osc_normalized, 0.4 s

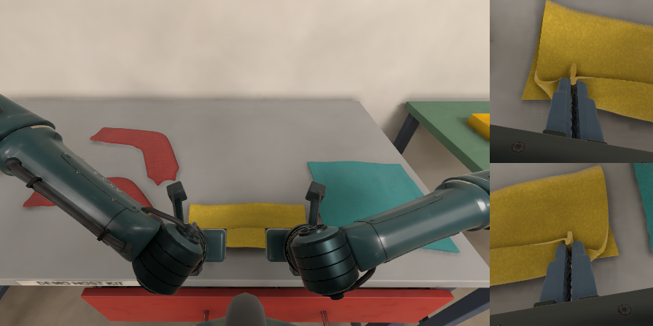R 372 -89 209, 61 1 -79, 0 -100 -1, 4. L 372 86 207, 60 -1 -80, -1 -100 1, 4. Base. Head 0 41. Camera 113 0 635, 75 0 -66, 0 -100 0

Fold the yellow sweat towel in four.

[-0.014, 0.001, -0.049, 0.000, 0.000, 0.000, 1.00, -0.012, -0.001, -0.045, 0.000, 0.000, 0.000, 1.00, 0.000, 0.000, 0.000, 0.000, 0.000]
